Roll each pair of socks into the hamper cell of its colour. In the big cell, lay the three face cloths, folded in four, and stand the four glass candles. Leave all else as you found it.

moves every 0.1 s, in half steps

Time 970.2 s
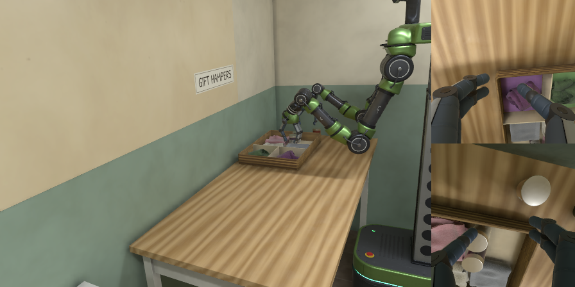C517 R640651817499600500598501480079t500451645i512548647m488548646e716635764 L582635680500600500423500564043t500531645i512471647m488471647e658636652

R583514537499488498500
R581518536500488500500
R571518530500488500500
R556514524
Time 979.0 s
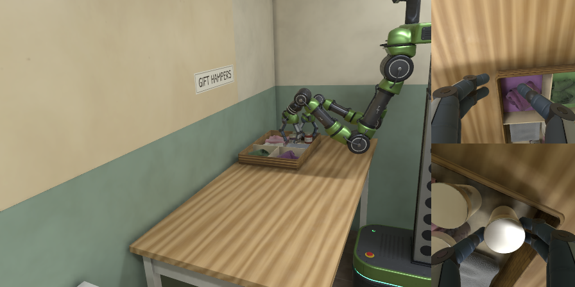C517 R635666796500600499600500500046t500469645i512532646m488531646e722639754 L582635680500600500423500564043t500531645i512471647m488471647e658636652

R502502499
hold
hold
R502500499t500516496i500486497m500487497
Rt500505499i500495499m500496499
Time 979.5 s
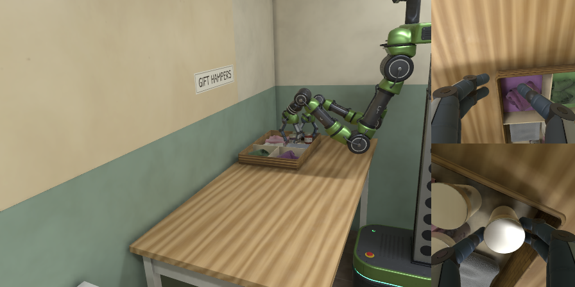C517 R635666796500600500600500500046t500469645i512532646m488531646e722639754 L582635680500600500423500564043t500531645i512471647m488471647e658636652

Rt500499500i500501500m500501500
Rt500498500i500502500m500502500
Rt500498500i500503500m500503500
Rt500497500i500504500m500504500
Rt500493500i500506500m500507500
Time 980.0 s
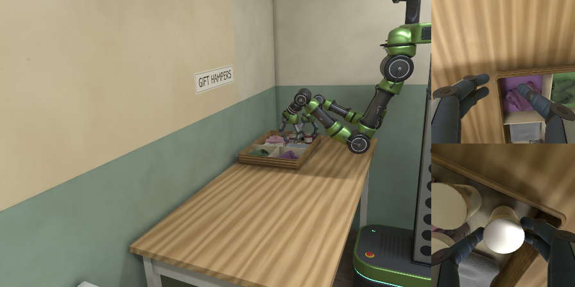C517 R635666796500600500600500500052t500465645i512535646m488534646e722639754 L582635680500600500423500564043t500531645i512471647m488471647e658636652

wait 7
Rt500500501
hold
hold
R502494499
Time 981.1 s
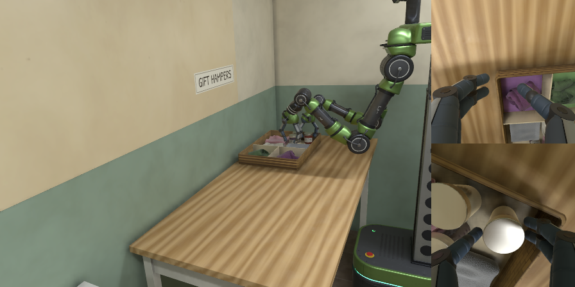C517 R635666796500600500600500500064t500459646i512540646m488540646e722639754 L582635680500600500423500564043t500531645i512471647m488471647e658636652

R502488499
R502480499
R502474499
R502468499
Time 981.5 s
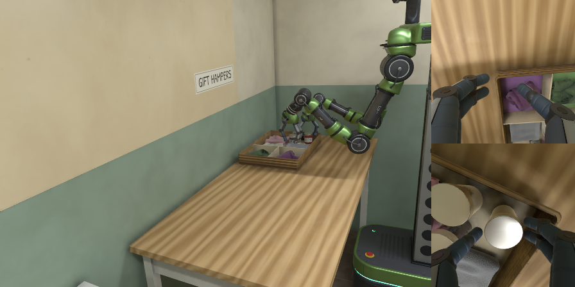C517 R635663796500600500600500500064t500459646i512540646m488540646e722639754 L582635680500600500423500564043t500531645i512471647m488471647e658636652

R502464499
R500458500
R502458499
R502468499
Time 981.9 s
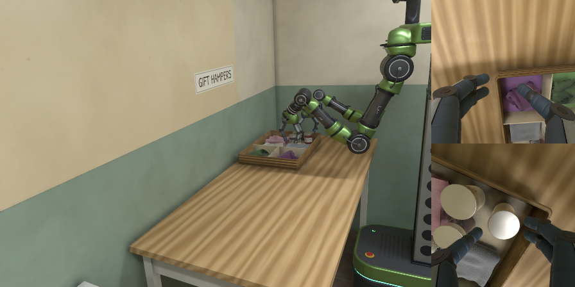C517 R635657796500600500600500500064t500459646i512540646m488540646e720638755 L582635680500600500423500564043t500531645i512471647m488471647e658636652

hold
hold
hold
hold
R513488501t500496500i500504500m500504500
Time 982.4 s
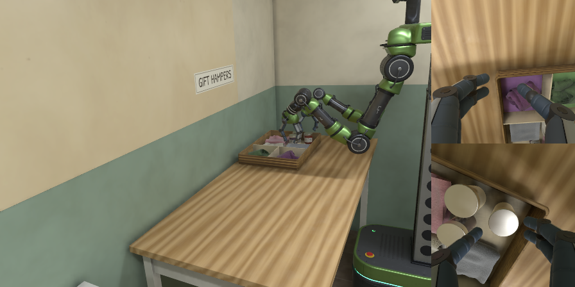C517 R635656796500600500600500500064t500459646i512540646m488540646e719638756 L582635680500600500423500564043t500531645i512471647m488471647e658636652

R527480501t500492500i500508500m500508500
R551474502
R569474503i500505500
R585480505500502500500
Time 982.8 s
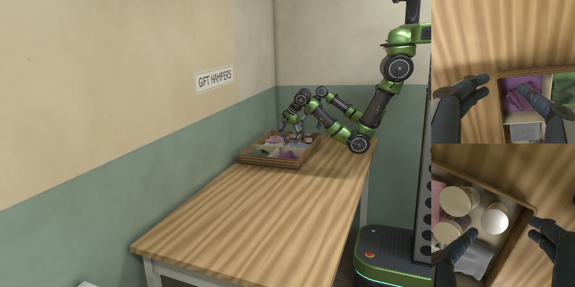C517 R641652796500600500600500500078t500452646i512547646m488547646e722639755 L582635680500600500423500564043t500531645i512471647m488471647e658636652

R591486508
R596490508502504499500
R596494508
R597496506499504498500
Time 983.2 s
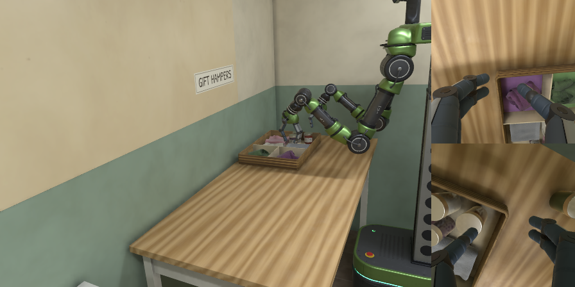C517 R656651798499600500600501498079t500451646i512548646m488547646e731641752 L582635680500600500423500564043t500531645i512471647m488471647e658636652

R597496506
R595500507499504498500
R595502507
R595508507
